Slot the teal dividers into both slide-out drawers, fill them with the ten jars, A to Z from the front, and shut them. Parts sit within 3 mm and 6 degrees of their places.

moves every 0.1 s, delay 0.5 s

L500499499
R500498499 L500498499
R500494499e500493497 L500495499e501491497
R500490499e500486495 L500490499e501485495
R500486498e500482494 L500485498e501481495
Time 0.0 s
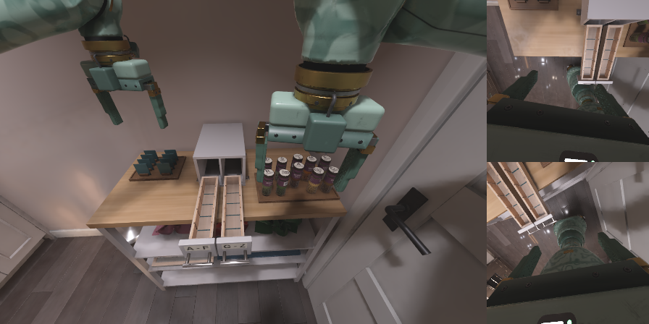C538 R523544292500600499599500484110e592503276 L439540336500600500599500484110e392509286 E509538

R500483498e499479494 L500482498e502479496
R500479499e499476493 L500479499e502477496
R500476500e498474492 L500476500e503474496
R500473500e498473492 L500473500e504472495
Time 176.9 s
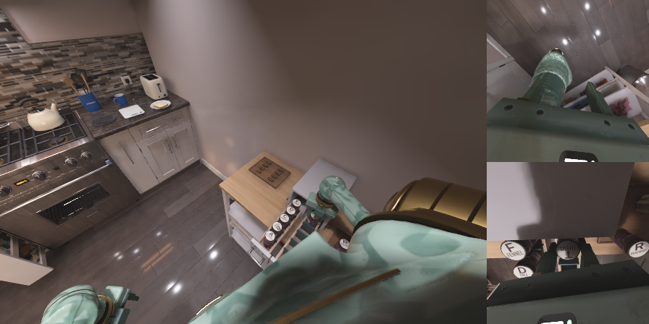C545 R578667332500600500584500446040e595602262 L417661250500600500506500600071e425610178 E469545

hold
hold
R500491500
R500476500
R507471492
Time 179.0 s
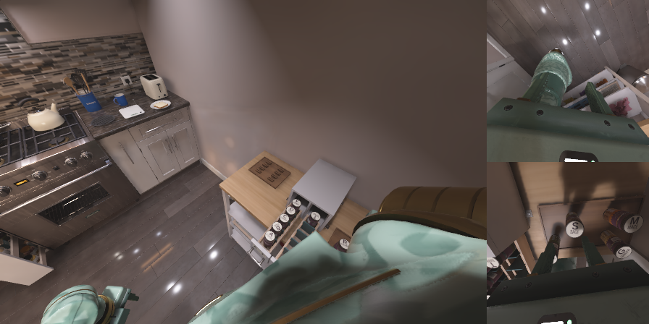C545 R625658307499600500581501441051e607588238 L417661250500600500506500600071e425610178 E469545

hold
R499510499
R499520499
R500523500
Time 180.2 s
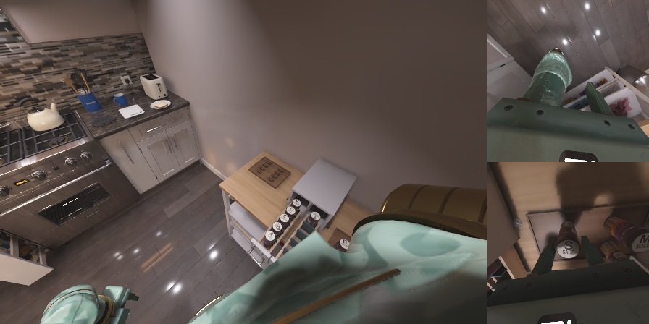C545 R626671307500600500581500441051e603593242 L417661250500600500506500600071e425610178 E469545

hold
hold
hold
R500499500500500500490
hold
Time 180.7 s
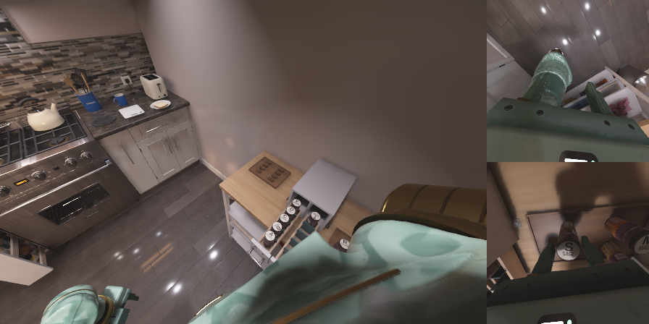C545 R626672307500600500581500441040e603593242 L417661250500600500506500600071e425610178 E469545

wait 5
R500486500
R500471500
R500458500e511484489
R500449500500500500500e514480489
R497447501e511482491
R492450501500499500500e507487493
R475466503500498500500e499499496
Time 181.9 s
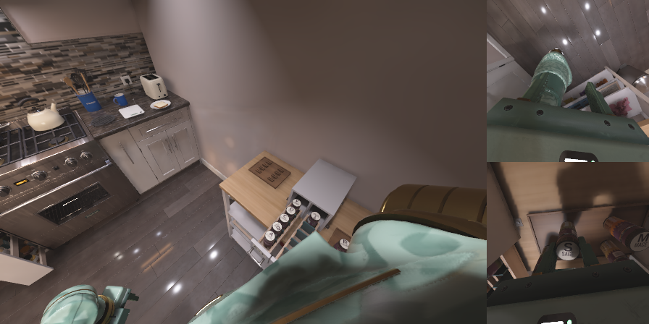C545 R626665307500600500581500441040e605590240 L417661250500600500506500600071e425610178 E469545

R457484505500497500500e492510500
R448494506500497500500e493510503
R446498507500497500500e497507506
R445501507500497501500e498507510
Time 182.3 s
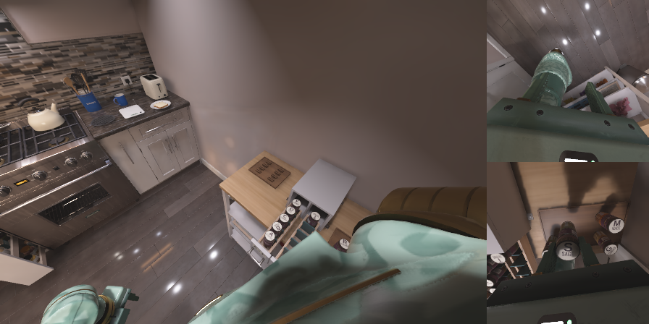C545 R623642307501600500582500442040e610583236 L417661250500600500506500600071e425610178 E469545

R446504506500497501500e497509514
R448510506500497501500e493514516
R450516509500497501500e491517521
R456516519500498501500e494514531
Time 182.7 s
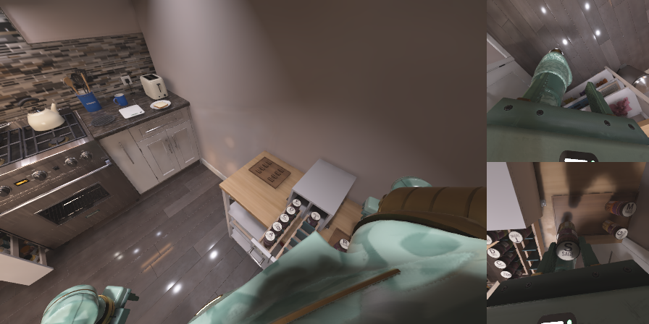C545 R604639309501600500584499446040e607586236 L417661250500600500506500600071e426610178 E469545

R465513527
R476507525500499500500
R485502519
R493500509
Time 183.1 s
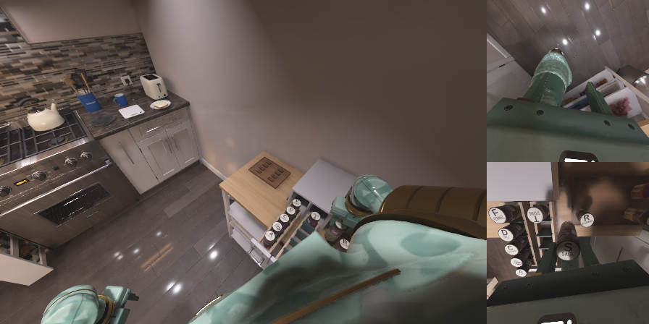C545 R581643312501600500586499449040e605592244 L417661250500600500506500600071e425610178 E469545

R498499502501500501500
hold
hold
hold
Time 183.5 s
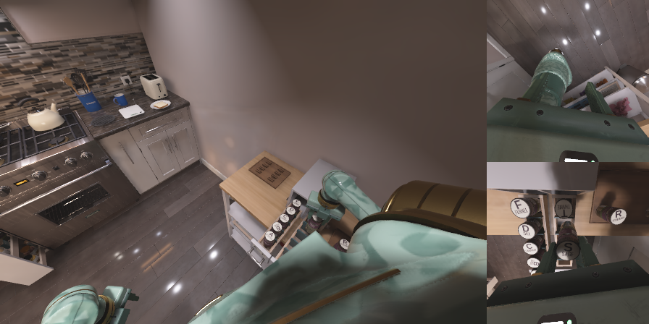C545 R569648322501600499587499451040e602596258 L417661250500600500506500600071e425610178 E469545

hold
R500500500
hold
hold
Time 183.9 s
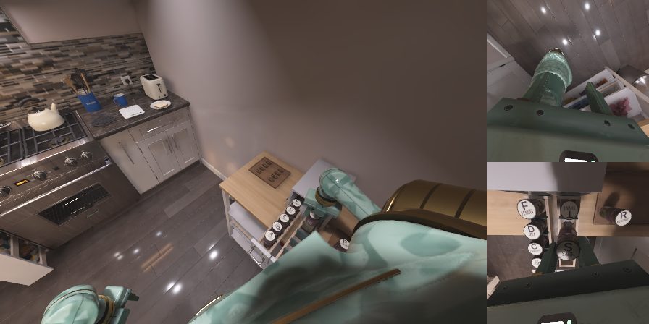C545 R569648323500600500587500451040e602597258 L417661250500600500506500600071e425610178 E469545

R500504500
R500508500
R500510500
R500511500
R500515500
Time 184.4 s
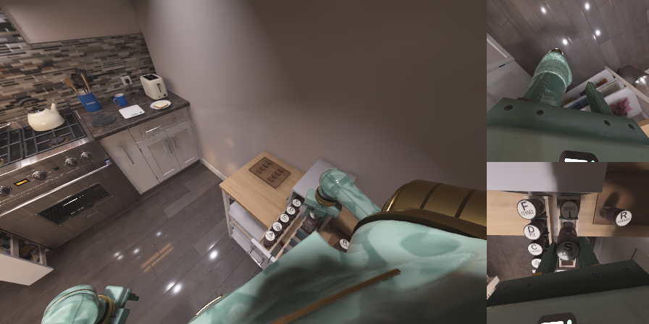C545 R569648323500600500587500451040e602597258 L417661250500600500506500600071e425610178 E469545

R500519499
R500522499e489508496
R500522500e489508497
R500520499
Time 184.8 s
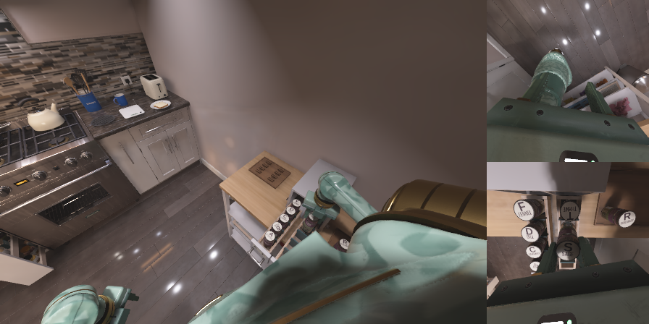C545 R569653323500600500587500450040e600598257 L417661250500600500506500600071e425610178 E469545

R500516499
R500511499
R500506500
R500503500
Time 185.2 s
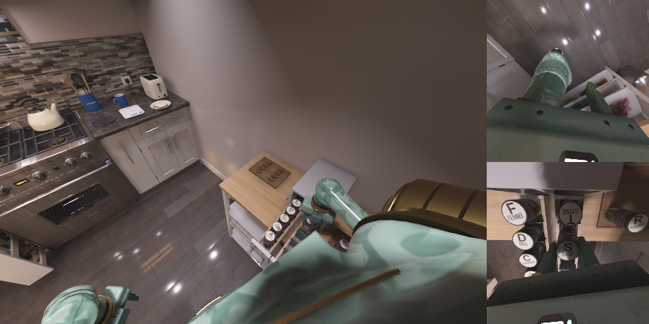C545 R569662323500600500587500450040e596601256 L417661250500600500506500600071e425610178 E469545

hold
hold
R500500500
hold
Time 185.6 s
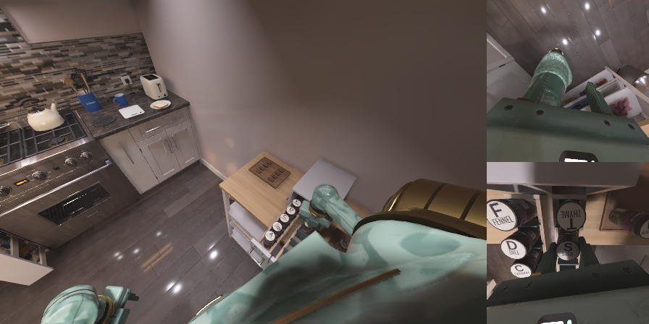C545 R569668323500600500587500450040e594602255 L417661250500600500506500600071e425610178 E469545

hold
hold
R500499500
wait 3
R500499500500500500511
R500500500
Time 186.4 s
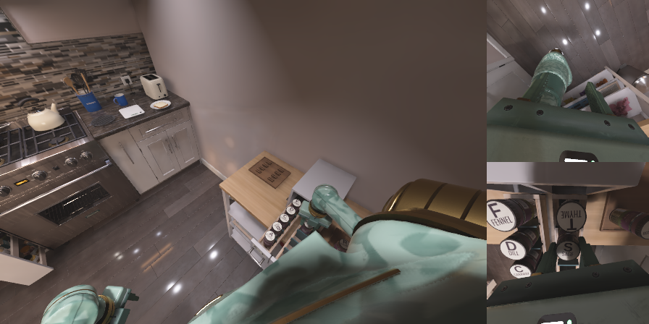C545 R569668323500600500587500450040e594602255 L417661250500600500506500600071e425610178 E469545

R500500500
R500490500
R500475500
R511473494499502500500
R527480485499503500500
R539489478500504500500
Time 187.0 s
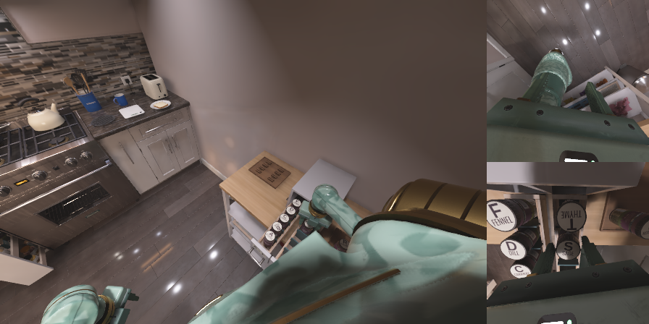C545 R569668323500600500587500450051e594602255 L417661250500600500506500600071e425610178 E469545

R543496475500505500500e511484467
R544500475500505500500e506486468
R543503475500505500500e504486471
R535506480e502489479
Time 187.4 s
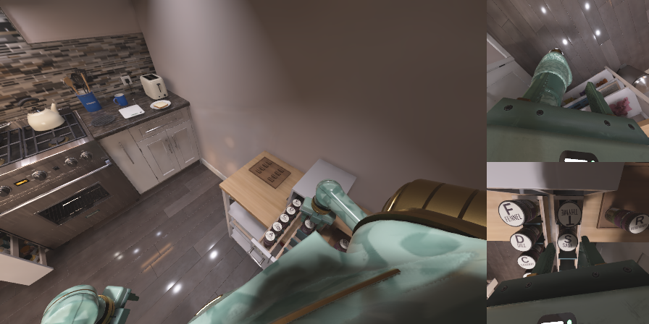C545 R573658321500600500586500449051e600598252 L417661250500600500506500600071e426610178 E469545

R524509486499501499500e499495488
R513508492
hold
hold
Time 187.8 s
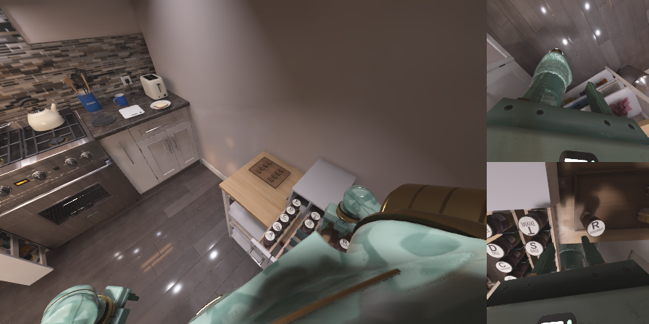C545 R594657309500600500582500442051e604591238 L417661250500600500506500600071e425610178 E469545

R500501500
R500509499
R500518498
R499522498
